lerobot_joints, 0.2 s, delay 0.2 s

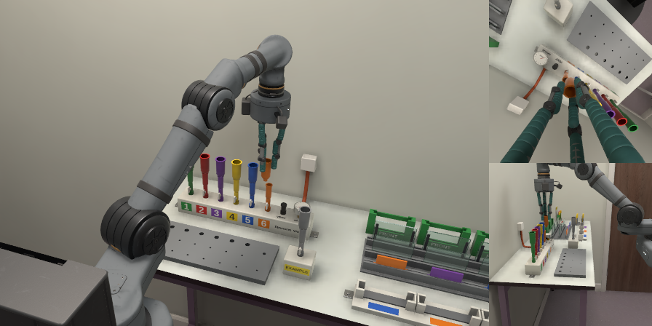R joints -8 28 41 43 -40 119 -137, 630 -127 1032, -2 0 -100, -97 23 2, 25. Torso joints 701. Base. Camera -390 -394 1641, 82 27 -50, 32 -95 2
{"j1.pos": -8.1, "j2.pos": 27.8, "j3.pos": 41.3, "j4.pos": 43.2, "j5.pos": -40.4, "j6.pos": 118.9, "j7.pos": -136.6, "grip.pos": 19, "t1.pos": 700.6, "forward.pos": 0.0, "left.pos": 0.0, "turn_left.pos": 0.0}

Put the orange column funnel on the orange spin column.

{"j1.pos": -4.7, "j2.pos": 23.8, "j3.pos": 44.6, "j4.pos": 38.7, "j5.pos": -40.2, "j6.pos": 119.5, "j7.pos": -137.7, "grip.pos": 11, "t1.pos": 700.6, "forward.pos": 0.0, "left.pos": -0.1, "turn_left.pos": 0.0}
